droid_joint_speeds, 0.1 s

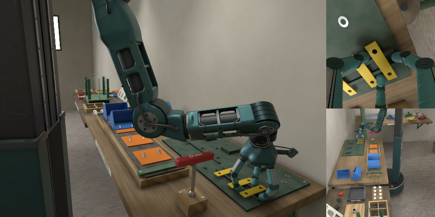R joints 23 14 89 37 -87 114, 479 -95 873, 0 0 -100, -69 -72 0, 50, tips 0 -33 152, 28 16 152, -29 17 152. Torso joints 768. Base. Camera 107 -558 1242, 20 95 -26, 98 -19 4

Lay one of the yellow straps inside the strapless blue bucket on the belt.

[0.00, 0.00, -0.02, 0.00, 0.02, -0.01, 0.68, 0.000, 0.023, -0.001, -0.016, -0.008, -0.001, 0.027, -0.012, -0.002, 0.000, 0.000, 0.000, 0.00]
